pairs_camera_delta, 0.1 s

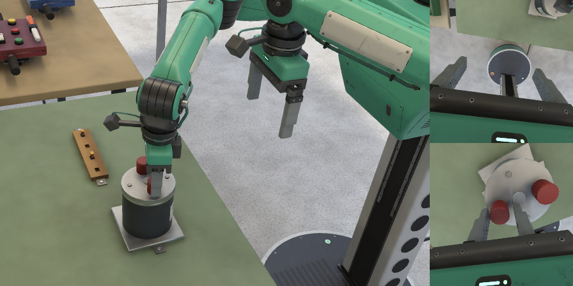R -123 83 1134, -12 79 61, -14 -62 78, 40. L 93 -55 944, -10 79 60, -39 -59 71, 110. Camera 914, 10 -79 -60

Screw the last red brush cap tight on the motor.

R: position x=+0 y=+1 z=-1 rotation rx=-0.2 ry=+2.0 rz=+1.5 grip=-40 | L: position x=+0 y=+1 z=+0
